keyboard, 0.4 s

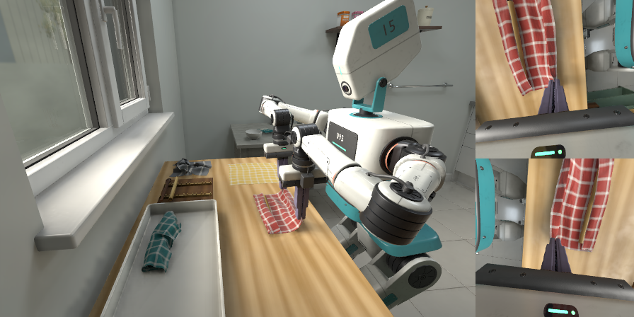R 168 434 879, 6 100 -8, -99 5 -10, 2. L 187 434 677, 4 99 9, 99 -5 10, 2. Base. Camera 485, -1 34 94, 100 1 0

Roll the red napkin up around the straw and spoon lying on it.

R> a24 r24 s2 l3 z2 L> a24 r24 s2 l3
